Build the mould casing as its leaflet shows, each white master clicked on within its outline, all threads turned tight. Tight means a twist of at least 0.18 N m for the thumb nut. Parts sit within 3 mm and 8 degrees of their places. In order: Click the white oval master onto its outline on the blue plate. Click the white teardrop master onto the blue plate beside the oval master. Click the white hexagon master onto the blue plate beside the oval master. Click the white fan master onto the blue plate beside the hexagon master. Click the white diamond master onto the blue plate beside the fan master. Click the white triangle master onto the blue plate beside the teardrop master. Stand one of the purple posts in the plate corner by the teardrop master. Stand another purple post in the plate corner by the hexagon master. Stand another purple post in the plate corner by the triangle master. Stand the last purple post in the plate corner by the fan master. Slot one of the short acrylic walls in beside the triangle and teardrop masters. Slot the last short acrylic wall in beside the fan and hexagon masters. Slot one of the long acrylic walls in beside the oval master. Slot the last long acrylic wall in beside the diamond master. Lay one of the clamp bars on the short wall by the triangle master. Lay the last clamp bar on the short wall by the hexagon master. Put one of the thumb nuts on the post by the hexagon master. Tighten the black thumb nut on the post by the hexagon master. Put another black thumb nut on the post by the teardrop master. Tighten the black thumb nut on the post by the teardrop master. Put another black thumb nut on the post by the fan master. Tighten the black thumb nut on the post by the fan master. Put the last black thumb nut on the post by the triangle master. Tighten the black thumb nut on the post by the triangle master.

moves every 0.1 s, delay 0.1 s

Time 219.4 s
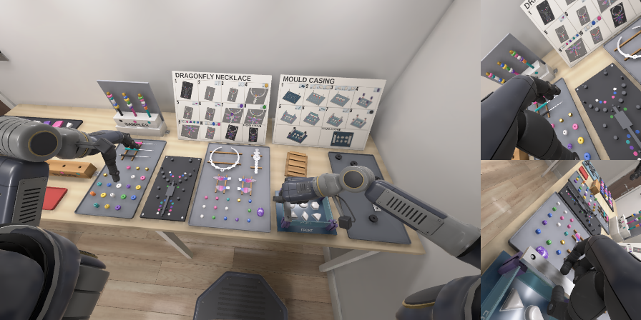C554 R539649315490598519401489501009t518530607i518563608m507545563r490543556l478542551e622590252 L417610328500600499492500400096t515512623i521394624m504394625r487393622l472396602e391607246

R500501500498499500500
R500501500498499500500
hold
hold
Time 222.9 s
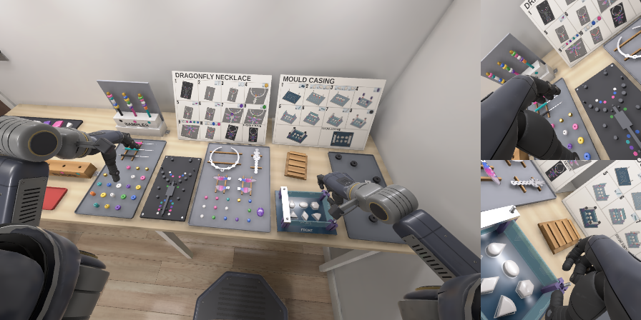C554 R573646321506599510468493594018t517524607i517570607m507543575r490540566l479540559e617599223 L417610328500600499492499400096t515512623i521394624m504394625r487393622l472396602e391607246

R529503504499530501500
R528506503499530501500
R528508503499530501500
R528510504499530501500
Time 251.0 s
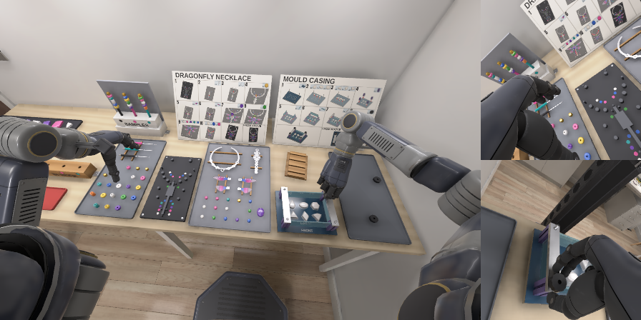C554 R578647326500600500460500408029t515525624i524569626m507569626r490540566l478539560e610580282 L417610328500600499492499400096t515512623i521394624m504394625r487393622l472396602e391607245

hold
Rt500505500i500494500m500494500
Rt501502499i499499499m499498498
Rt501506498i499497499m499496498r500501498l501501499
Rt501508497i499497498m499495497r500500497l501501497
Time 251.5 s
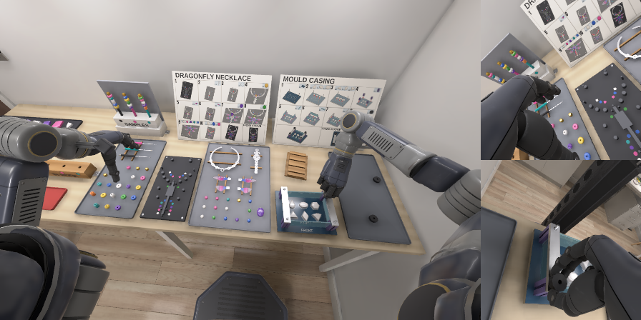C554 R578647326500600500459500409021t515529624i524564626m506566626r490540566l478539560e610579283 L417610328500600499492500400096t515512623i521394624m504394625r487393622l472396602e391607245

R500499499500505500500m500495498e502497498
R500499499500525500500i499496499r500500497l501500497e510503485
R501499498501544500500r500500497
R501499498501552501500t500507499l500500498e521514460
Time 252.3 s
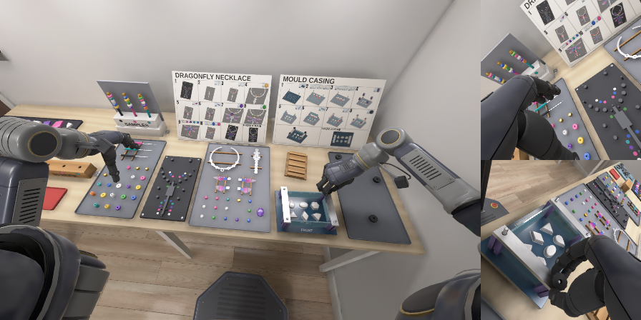C554 R578647325501600500400501491019t514531624i524564625m507566626r490540559l479540554e620586261 L417610328500600500492500400096t515512623i521394624m504394625r487393622l472396602e391607246

R501499499501553500500r500501498l500501498
R501499499501550500500t501510497r500501498e504502457
R501499499501547500500l500501499e500504464
R500499498500545500500e488524468
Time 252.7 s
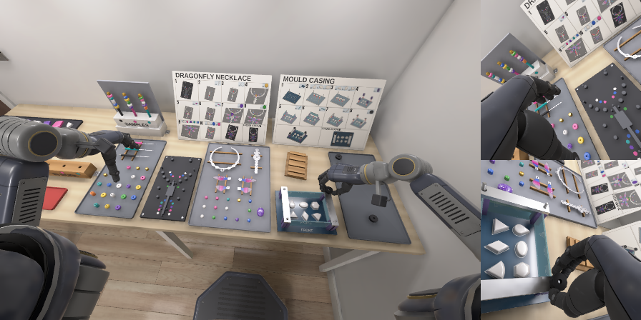C554 R578647325501600499423501564019t514531624i524564625m507565625r490541557l478541552e624589240 L417610328500600499492500400096t515512623i521394624m504394625r487393622l472396602e391607246

R500500499500545500500i499493498r500502499e479538475
R500499499500546500500
R500499499500547500500
R500499499500548499500
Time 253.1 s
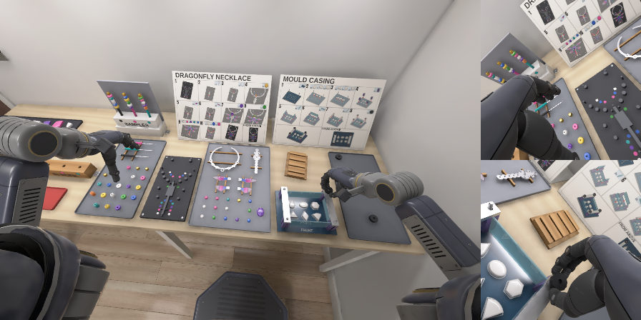C554 R577647325499600499482501598019t514531624i524564625m507565626r490543556l478542551e616602229 L417610328500600499492499400096t515512623i521394624m504394625r487393622l472396602e391607246

R500499499500551499500
R501499500500553499500
R501499500500554499500
R501499499500547499500t501507498i499496499m499496498
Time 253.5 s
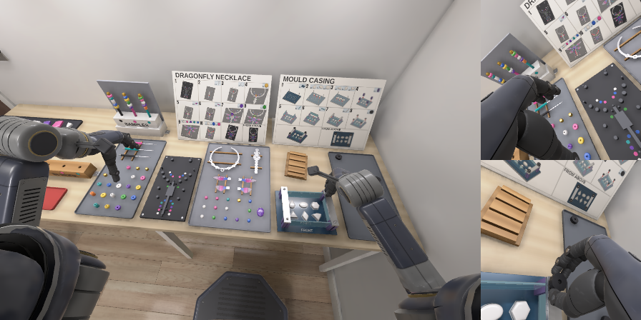C554 R577647325499600500556500583019t514530624i524563625m507565625r490543556l478542551e601619235 L417610328500600499492499400096t515512623i521394624m504394625r487393622l472396602e391607246

R501499498500527499500t500502500i500499500m500499500
R501499498t500499500i500502500m500502500
Rt500498500i500503500m501503500
Rt500498500i500504500m500504500
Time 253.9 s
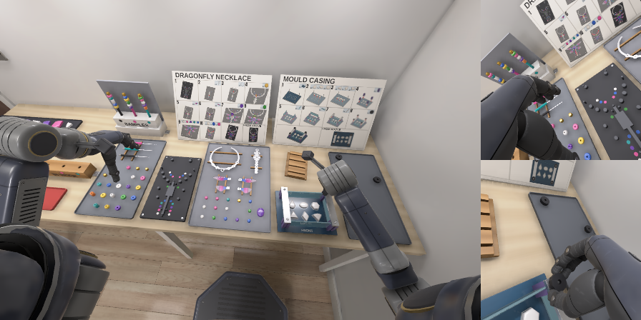C554 R578647325500600501581500559022t515529624i524565625m507566626r490543556l478542551e592625245 L417610328500600499492499400096t515512623i521394624m504394625r487393622l472396602e391607245

Ri500502500m500503500
hold
Rt500499500i500501500r500498504l501498502
Rt500498500l501498503
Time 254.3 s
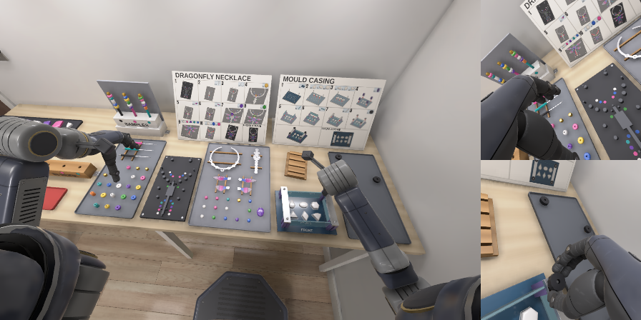C554 R578647325500600500581500559026t514527624i524567625m507569626r490543556l478542551e592624245 L417610328500600499492500400096t515512623i521394624m504394625r487393622l472396602e391607246

R499499499500494500500m499499500r500498507l501498506e505497497
R499499500500486500500t501498500
R500500500500473500500r500499504l500499503e516492478
R501500499500458501500l500500502
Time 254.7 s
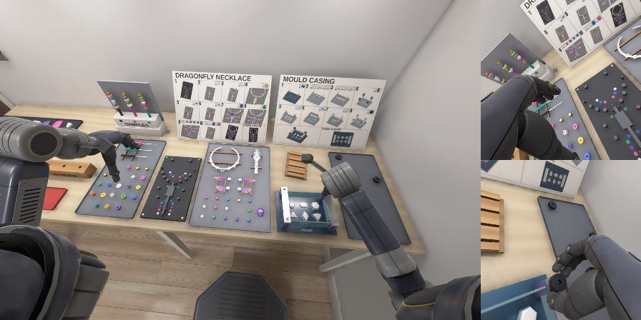C554 R577647326501600500574500567028t514526624i524568625m506569625r490541562l479539557e594623243 L417611328500600499492499400096t515512623i521394624m504394625r487393622l472396602e391607246

R501499498500451501500r500500502l500500502e534474465
R501499498501449500500
R501500498501450500500r500500502
R501500498500452501500
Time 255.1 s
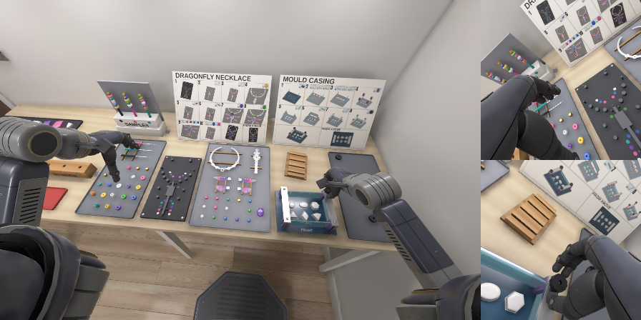C554 R577647326501600500505500600029t515525624i524568625m506568625r490540565l479539559e607613231 L417610328500600500492500400096t515512623i521394624m504394625r487393622l472396602e391607246

R501499499500453501500
R502498500501455501500
R502498501501455501500
R501498501501453501500
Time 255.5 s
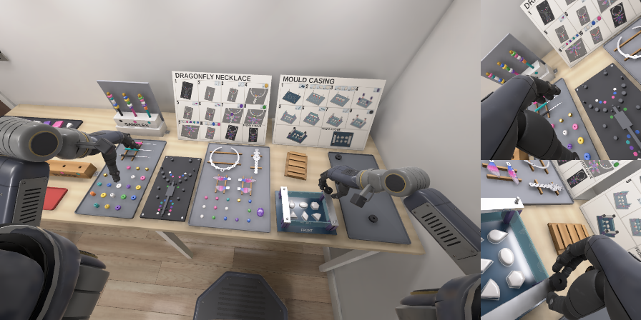C554 R578647325501600499439501579029t515525624i524568625m506568625r490540566l479539559e620596232 L417611328500600499492499400096t515512623i521394624m504394625r487393622l472396602e391607246

R500498501500452501500
R500499500500450500500
R500500500501449500500
R499500500500449500500e492487552
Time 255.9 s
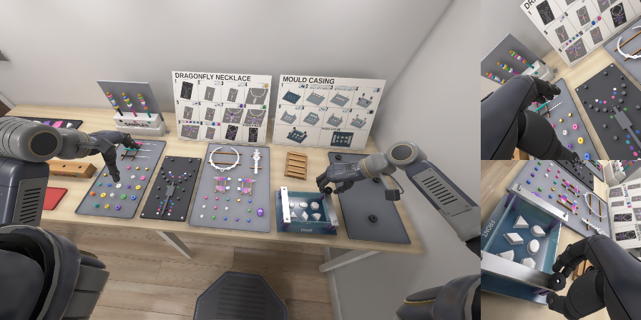C554 R578647326501600500401501517029t515525624i524568625m506568625r490540566l479539559e621592248 L417611328500600499492499400096t515512623i521394624m504394625r487393622l472396602e391607246

R499499500500449500500
R500499500500449500500e484483551
R500500500500449500500
R499500500500448499500e479484542
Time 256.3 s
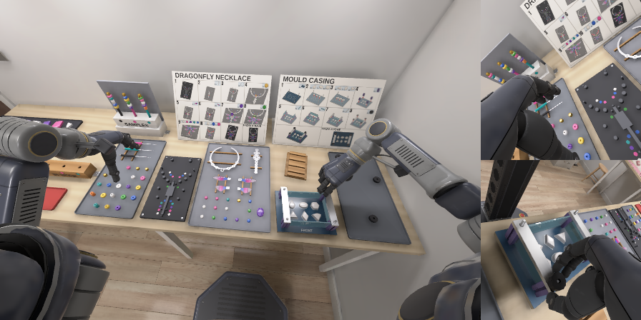C554 R578647326500600500418500443029t515525624i524568625m506568625r490540566l479539559e616586269 L417611328500600499492499400096t515512623i521394624m504394625r487393622l472396602e391607245

R499500499500453499500
R500499499500473500500
R501499499500492500500
R501500498
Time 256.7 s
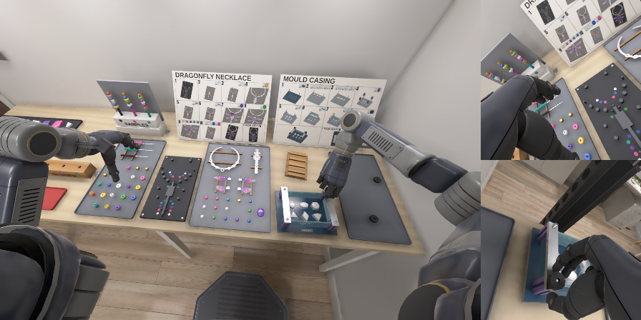C554 R578646326499600500459500409029t515525624i524568625m506568625r490540566l479539559e610581282 L417610328500600499492499400096t515512623i521394624m504394625r487393622l472396602e391607245

Rt500504500i499495500m500495500
hold
Rt500504500i500495500m500495500
Rt500503501i500500499m500499500
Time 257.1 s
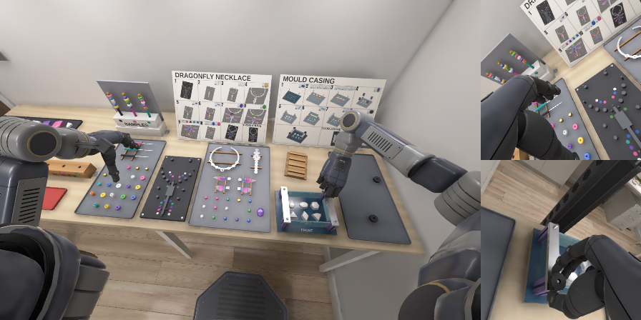C554 R578647326500600500459500409022t515528624i524565626m506565626r490540566l479539559e609581283 L417610328500600500492500400096t515512623i521394624m504394625r487393622l472396602e391607245

Rt500503500i500501499
Rt500501500i499497500m500497499
Rt500505498i499494499m500494498r500500498l500500499
Rt500507498i499492499r500500497l501500497
R500500499501505500500m500494497
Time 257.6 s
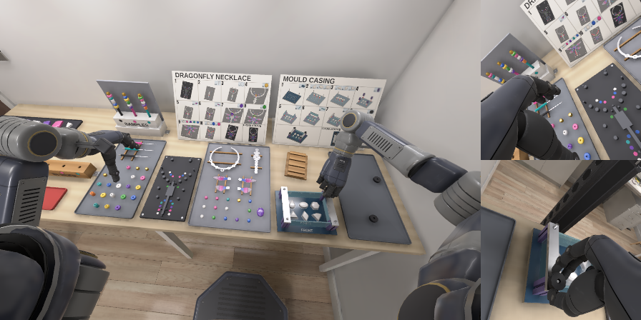C554 R578647326500600500459500409021t515530624i524565626m506565626r490540566l479539559e609581283 L417610328500600499492499400096t515512623i521394624m504394625r487393622l472396602e391607246

R501500500501524500500t501509497m500494497r500500497l501501497e509504487
R501500500500544500500t501510497i499493498r500500497l501500498
R501500499500552500500t501511497m500493498l500500498e520514461
R501499499500554500500t501510497r500500497l500500498
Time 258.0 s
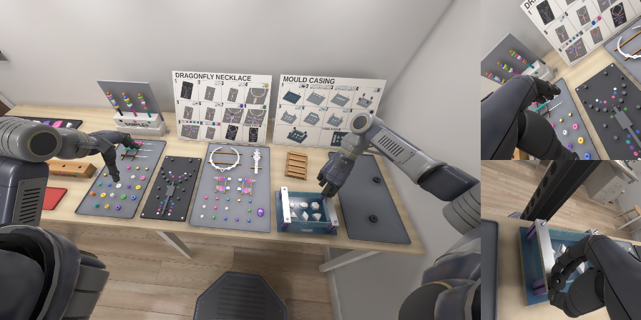C554 R578647326500600500438500422019t515530624i524564626m506564625r491540562l479540556e613583276 L417610328500600499492499400096t515512623i521394624m504394625r487393622l472396602e391607245

R501499499500554500500l500500498e517515448
R501499499501554501500r499500497l500501498
R500499498501554501500e508514446
R500499498500553500500
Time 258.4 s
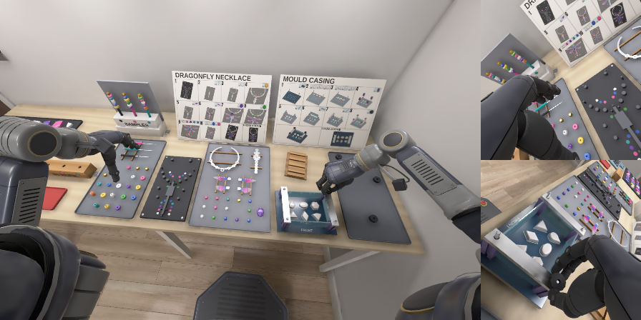C554 R578647326500600500400500502019t515530624i524564625m506563625r491540559l479540553e620590255 L417610328500600499492499400096t515512623i521394624m504394625r487393622l472396602e391607246

R500499498500550500500t502511497r500501499l500501499
R500500498501547500500
R499500498501546500500e489519470
R499499498500545500500r500501499l500501499
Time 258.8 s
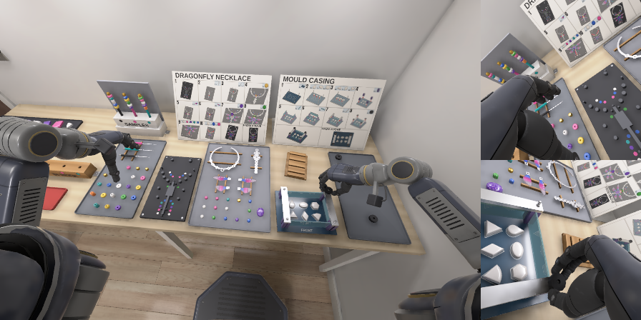C554 R578647325500600499423501564019t515530624i524564625m506563626r490540557l478541552e621595235 L417610328500600499492499400096t515512623i521394624m504394625r487393622l472396602e391607246

R498499498500545500500e480529487
R498500499500546500500
R498499499500549500500r500502499
R498499499500551499500
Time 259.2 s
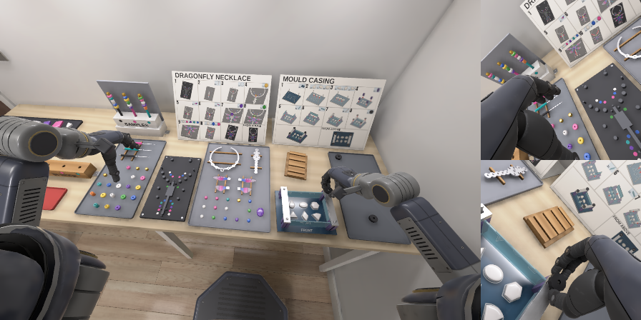C554 R577647326499600500491500600019t515530624i524563625m506563626r490541556l478542551e612607229 L417610328500600499492499400096t515512623i521394624m504394625r487393622l472396602e391607246

R498499500500553499500
R498499500499554500500e464527541
R498499499499547500500t502508498i499497499m500496498
R498499499499527499500t501502500i500499500m500499500
